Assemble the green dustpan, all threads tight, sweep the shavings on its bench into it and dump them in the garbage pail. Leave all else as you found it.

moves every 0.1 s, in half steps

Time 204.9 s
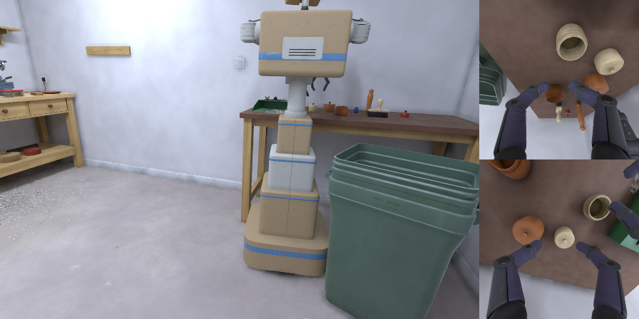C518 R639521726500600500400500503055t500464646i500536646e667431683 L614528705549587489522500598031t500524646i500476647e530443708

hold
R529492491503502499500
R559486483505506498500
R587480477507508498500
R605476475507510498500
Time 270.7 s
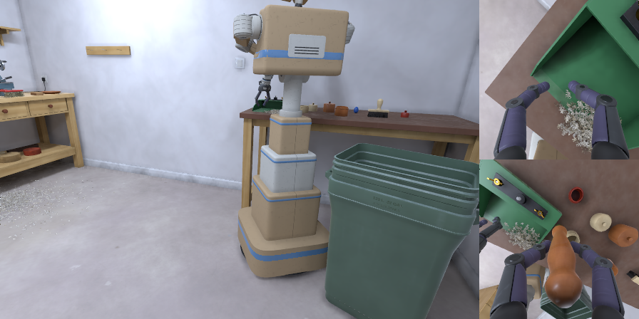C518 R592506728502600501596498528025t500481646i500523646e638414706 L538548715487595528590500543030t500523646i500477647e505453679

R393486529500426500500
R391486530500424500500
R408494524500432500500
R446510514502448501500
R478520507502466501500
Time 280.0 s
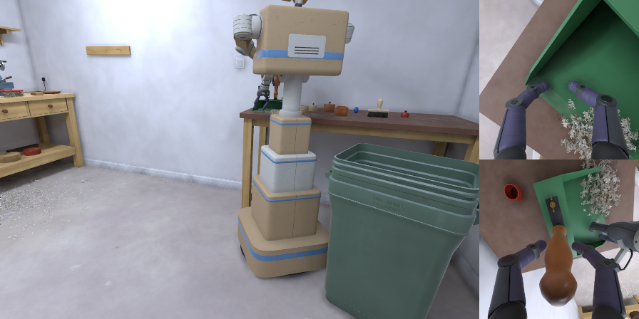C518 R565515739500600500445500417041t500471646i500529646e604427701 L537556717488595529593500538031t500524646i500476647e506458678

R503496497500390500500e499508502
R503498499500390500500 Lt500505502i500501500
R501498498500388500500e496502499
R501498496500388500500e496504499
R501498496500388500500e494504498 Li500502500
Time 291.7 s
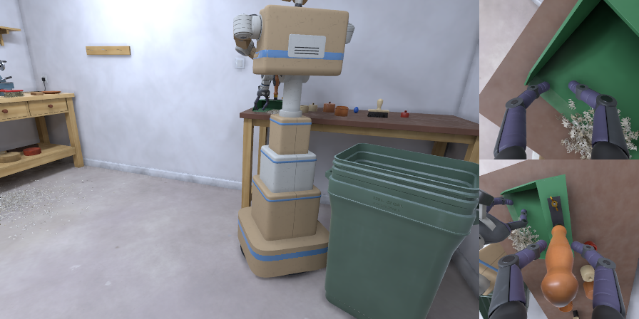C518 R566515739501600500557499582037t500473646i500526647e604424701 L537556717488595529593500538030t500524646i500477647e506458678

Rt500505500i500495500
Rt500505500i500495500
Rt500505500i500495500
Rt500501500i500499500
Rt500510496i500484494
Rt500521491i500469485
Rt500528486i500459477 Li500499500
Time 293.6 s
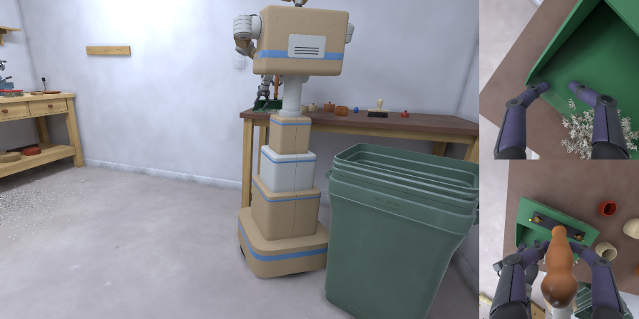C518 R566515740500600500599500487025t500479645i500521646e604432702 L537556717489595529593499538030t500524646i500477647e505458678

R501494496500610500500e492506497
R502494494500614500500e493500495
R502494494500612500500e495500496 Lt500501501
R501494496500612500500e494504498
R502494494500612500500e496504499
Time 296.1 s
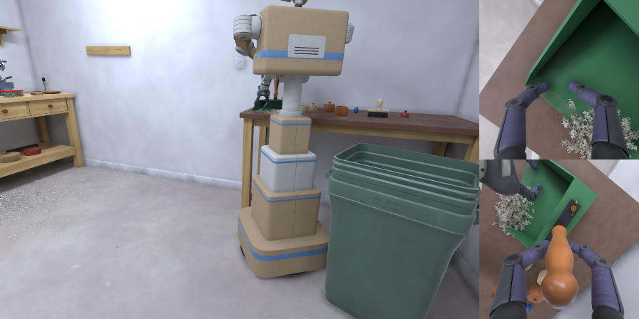C518 R566515740500600500484500599025t500479645i500521646e603433702 L537556717489595529592499538030t500524646i500477646e506459678

R502494494500496500500t500499500i500499500 Li500500501
R501496496500492500500t500498500i500502500
R502496494500484500500t500496500i500504500
R502496494500446500500t500495500i500506500
R501498496500406500500t500495500i500506500 Lt500500501
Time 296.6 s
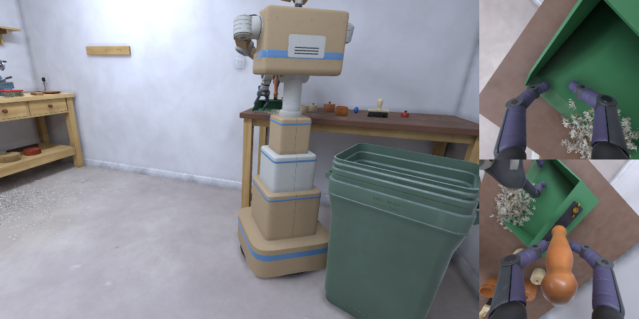C518 R566515740500600500465500594034t500474646i500525646e603432702 L537556717488595529592500538030t500524646i500477647e506459678

R501498496500386500500i500504500
R502498494500382500500
R501498496498382499500
R501498496498386499500e493494495
R501498496500382500500e498500499
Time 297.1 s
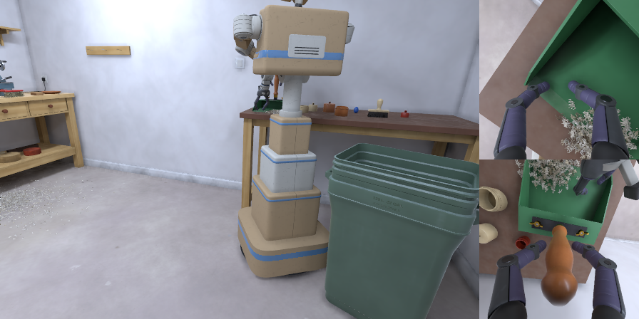C518 R566515740501600500401501512041t500471646i500529647e604428701 L537556717489595529593500538030t500523646i500477647e506459678

R501498496500384500500e501506503
R501498496500382500500e496504499
R501498496500384500500e496504499
R501498496500386500500e496502499
R501496498500384500500e494502498 Lt500501500
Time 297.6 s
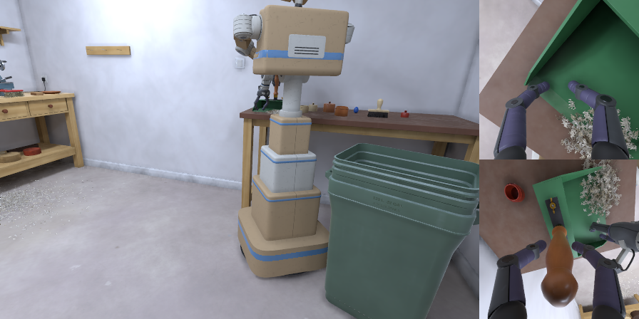C518 R566515740500600500444500417041t500471646i500529647e605427702 L537556717489595529593500538030t500523646i500477647e506459678

R499496497500382500500e492504497
R500498496500382500500e492504497
R501498496500384500500e494504498
R501498496500384500500e496504499
R501498496500384500500e496504499
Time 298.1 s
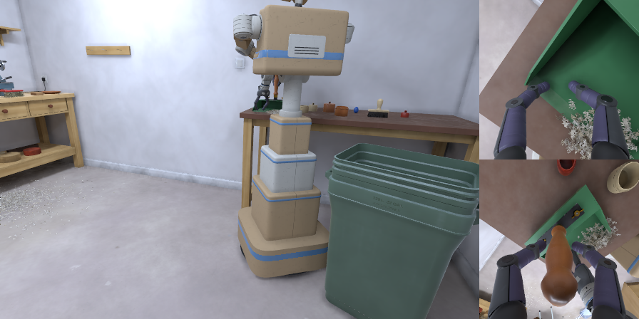C518 R566515740500600500548500412041t500471646i500529647e604427701 L537556717488595529593500538030t500524646i500477647e506459678

R501498496500382500500e494504498
R501498498500384500500e497508501
R501496498500384500500e499506502
R501498496500382500500e498502499
R501498496500384500500e496504499
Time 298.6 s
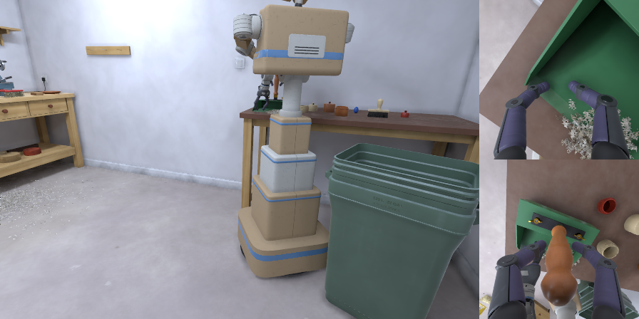C518 R566515740501600500600499504041t500471646i500529647e604427702 L537556717488595529593500538030t500524646i500477647e506459678

R501498496500384500500e496504499 Lt500500501
R501498496500390500500
R501498496500432500500
hold
hold
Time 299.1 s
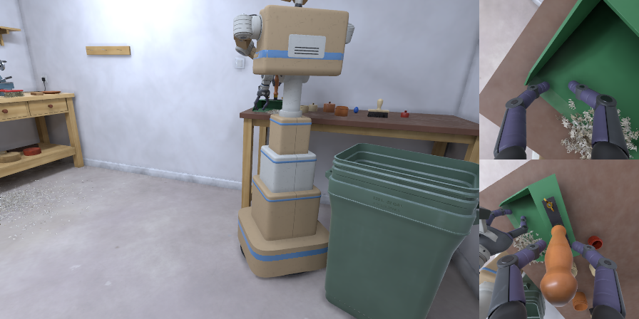C518 R566515740501600500571499571041t500471646i500529647e604426701 L537556717488595529593500538030t500523646i500477647e506459678

hold
Rt500504500i500495500
R501496498500500500500 Li500499500
Rt500504500i500495500 Li500499500
Rt500504500i500495500 Lt500501501i500500499
Rt500504500i500495500 Li500501500
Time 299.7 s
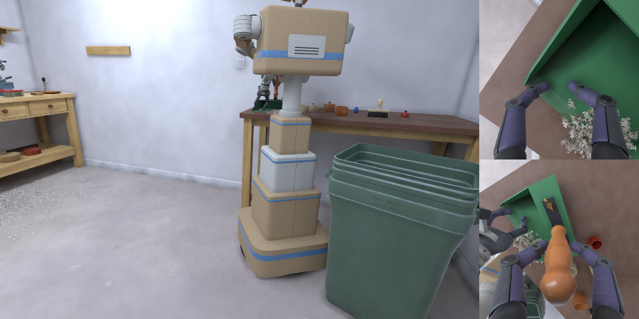C518 R566515740500600500571500571031t500475646i500523646e604426701 L537556717489595529593499538030t500523646i500476646e506459678

Rt500499500i500495500 Li500501500
Rt500501500i500499500
Rt500512496i500484494 Lt500502501
R500498496t500523491i500470486
Rt500529487i500461478
hold
Ri500460478
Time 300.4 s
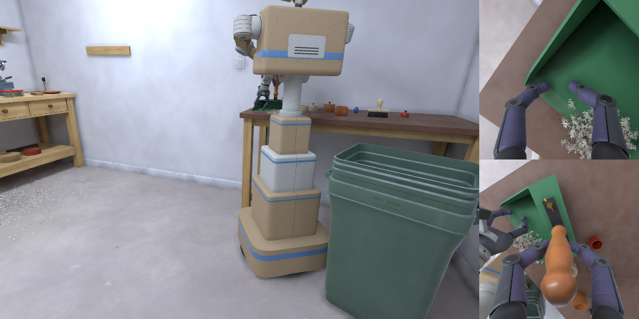C518 R566515740501600500571499570025t500479645i500520646e604426701 L537556717489595529593499538029t500523646i500477646e505459678

Rt500527487 Lt500503501i500501501
hold
R501496498500524500500
R501496498500566500500
R501496496500594500500
R501496496500604500500
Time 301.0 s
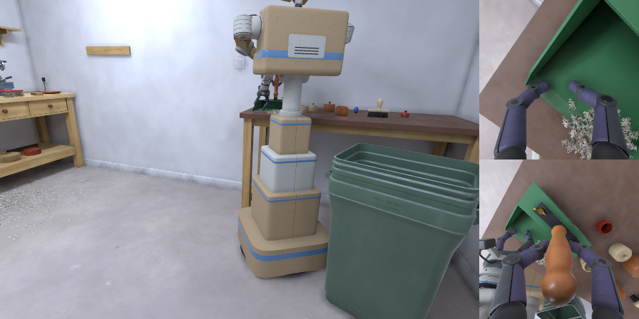C518 R566515740501600500597500526025t500479645i500520646e604428702 L537556717489595529593500538029t500524646i500478647e505459678

R501496496502606501500
R501496496502604501500
R501496496500606500500e492514499 Li500499501
R500496496500606500500e488506493 Lt500501501
R500496496500606500500e494502498
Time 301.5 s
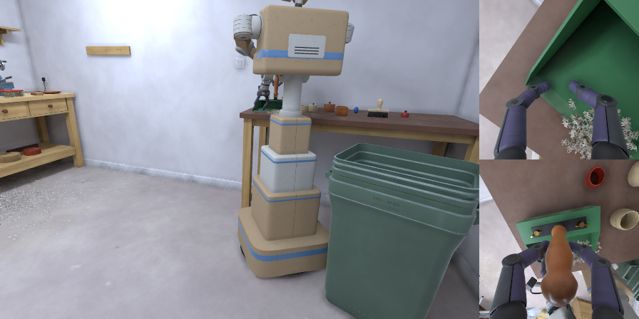C518 R566515740501600500574500433025t500479645i500520646e603432702 L537556717488595529593500538029t500524646i500478647e506459678

R501496496500606500500
R501496496500604500500e494504498 Li500499500
R501496496502604501500e501496498
R501496496503606499500e498498499 Li500498500
R501496496500604500500e493500495
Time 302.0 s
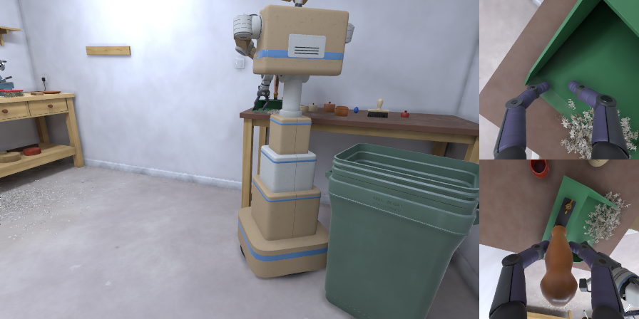C518 R566515740501600500485500401025t500479645i500520646e603432702 L537556717489595529593499538029t500523646i500477646e505459678

R501496496500582500500
R501496496500542500500
hold
Li500499501
hold
hold
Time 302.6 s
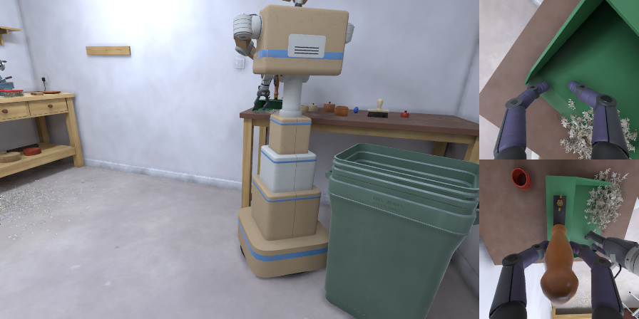C518 R566515740500600499459500409024t500479645i500520646e603432702 L537556717489595529593499538030t500524646i500477647e505458678

R501496496502500501500t500520492i500469485
R501496496502498501500t500507498i500488497
R501496496500496500500t500499500i500501500 Lt500501500
R501496496500490500500t500497500i500503500
R501498496500478500500t500495500i500504500
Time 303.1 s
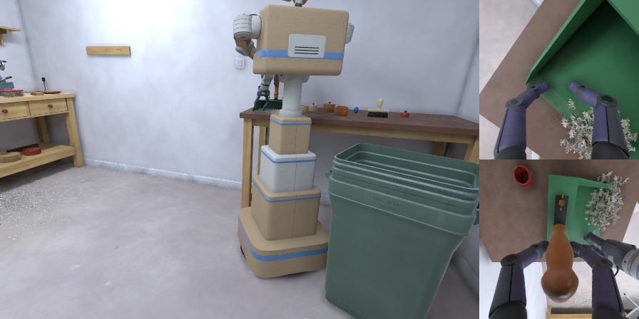C518 R566515740500600500466500406030t500476645i500523647e603432702 L537556717489595529593499538030t500524646i500477646e506458678

R501498496500466500500t500493500i500506500
R501498496500460500500t500496501i500506500
R501498496500458500500i500504500
R501498496500458500500i500501500
R501498496500462500500 Lt500500501
